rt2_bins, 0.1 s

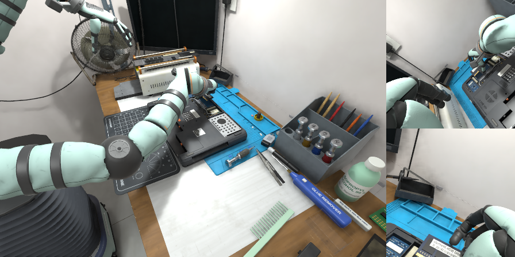R 797 -56 58, 14 43 -89, 99 -3 15, 15, tips 14 19 91, 15 57 91, 5 37 56. L 523 23 273, 0 0 -100, -100 0 0, 81, tips 13 10 103, 18 -89 104, 3 -90 105. Camera 449 -592 477, 35 64 -68, 87 -49 -2

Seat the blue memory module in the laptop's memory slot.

0 128 128 123 133 134 130 219 128 128 128 128 128 128 128 128 128 128 128 128 128 128 128 0 128 128 128 128 128 128 128 128 128
